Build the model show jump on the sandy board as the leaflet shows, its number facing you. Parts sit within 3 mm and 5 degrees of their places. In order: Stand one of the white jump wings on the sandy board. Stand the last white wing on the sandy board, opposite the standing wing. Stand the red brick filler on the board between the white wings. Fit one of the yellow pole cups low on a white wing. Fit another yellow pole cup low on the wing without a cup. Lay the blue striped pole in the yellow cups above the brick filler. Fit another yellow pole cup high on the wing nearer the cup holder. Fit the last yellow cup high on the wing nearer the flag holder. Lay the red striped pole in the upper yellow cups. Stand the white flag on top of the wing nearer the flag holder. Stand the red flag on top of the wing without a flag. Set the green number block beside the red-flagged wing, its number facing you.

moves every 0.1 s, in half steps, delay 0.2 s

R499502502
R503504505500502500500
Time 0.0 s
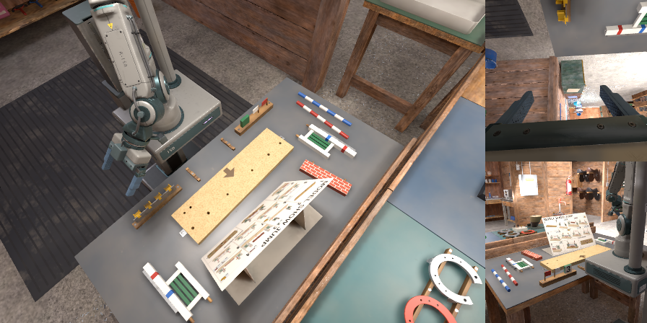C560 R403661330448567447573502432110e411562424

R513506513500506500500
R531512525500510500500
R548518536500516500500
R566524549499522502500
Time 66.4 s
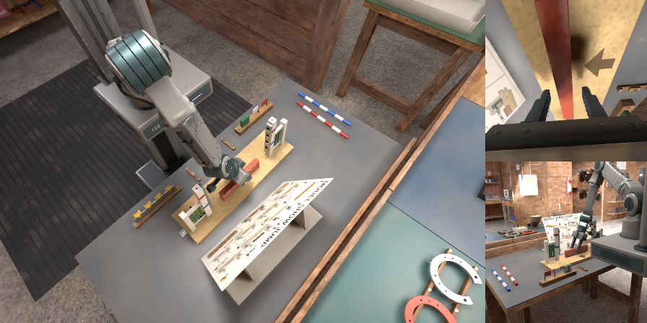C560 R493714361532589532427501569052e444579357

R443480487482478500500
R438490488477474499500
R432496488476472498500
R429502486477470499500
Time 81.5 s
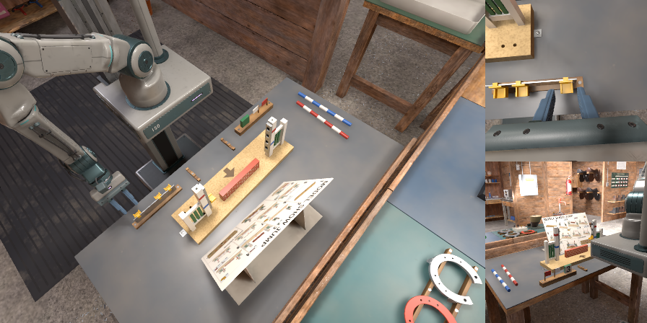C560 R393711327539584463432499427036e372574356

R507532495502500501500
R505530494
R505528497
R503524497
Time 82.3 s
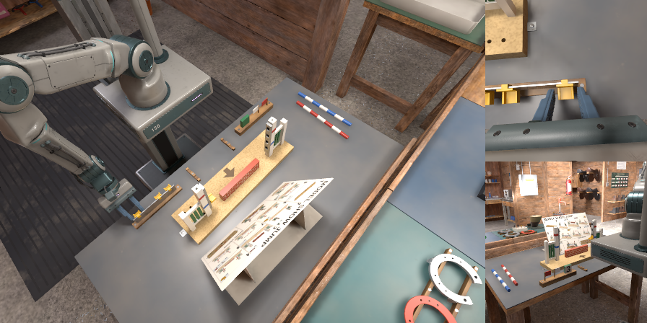C560 R395721324538585463432499427036e373583349

hold
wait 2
R499500502500500500464
hold
hold
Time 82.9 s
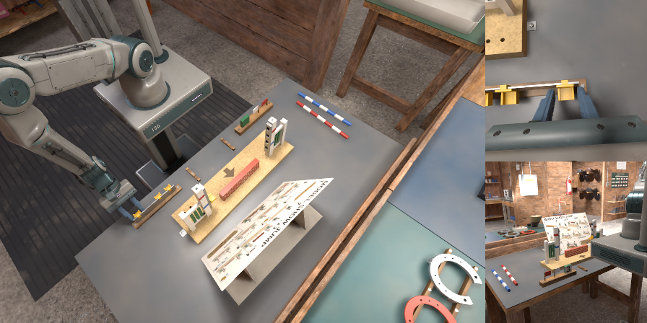C560 R395722324538585463431499427036e373584348

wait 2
R499498502
R499490502
R499478502
R502468504500498500500
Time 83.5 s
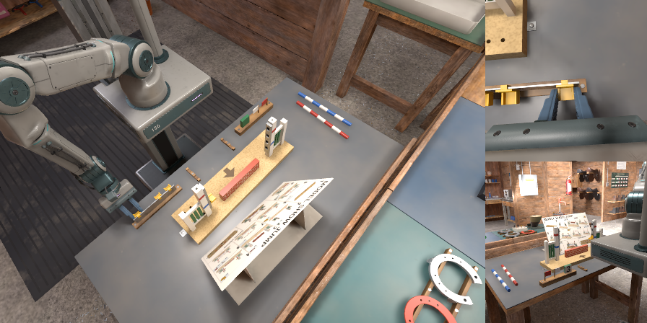C560 R395721324538585463431499427025e373584349

R514456509500494500500
R530446514500488500500
R549438522500480500500
R566434530500474500500
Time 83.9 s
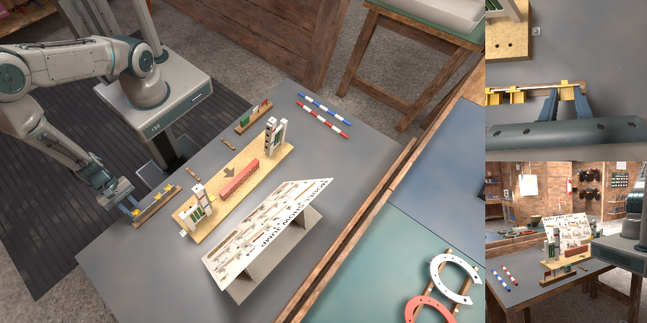C560 R397715325538585464433499426025e374577352

R577430535500468500500
R585430538500466500500
R588432538500464500500
R591436540501464498500
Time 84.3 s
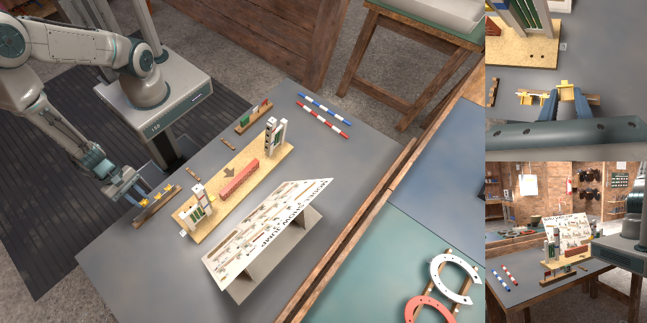C560 R409701330543585471446499416025e381564361

R592442542500462500500
R595448541500462500500
R597456543500460500500
R598462544500460500500
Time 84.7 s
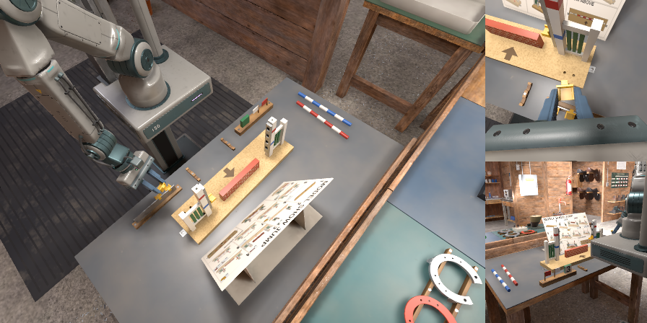C560 R428688338549585483469499405025e391553372

R597472546500460500500e552490512
R597480548500460500500
R596490550501460498500
R596498550501460498500
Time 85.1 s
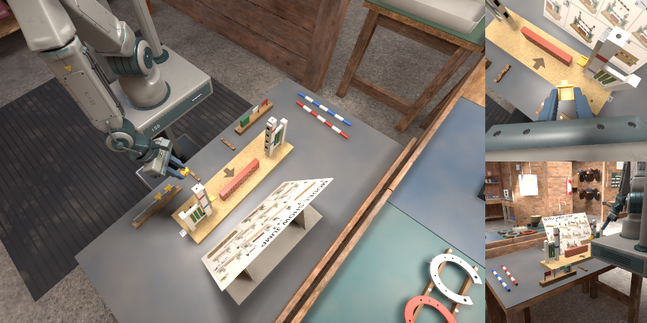C560 R446680346551586495493499400025e402547379

R596508550500460500500
R595518551500460500500
R595526551500460500500
R593534550500460500500
